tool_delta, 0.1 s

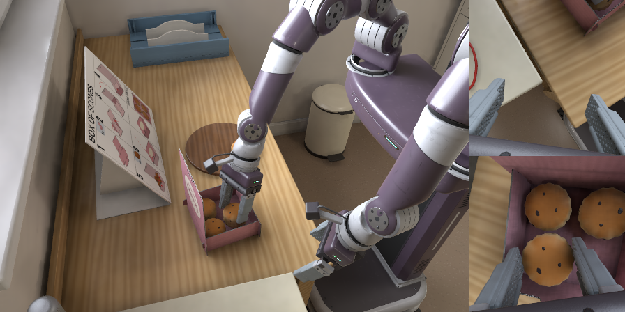R 2 743 563, -18 93 -32, -64 14 76, 57. L 160 684 407, -41 89 20, 44 0 90, 94. Base. Camera 803, 0 70 71, 100 -1 0

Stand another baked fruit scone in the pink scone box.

R494502515500501500515 L500501500 B500500500
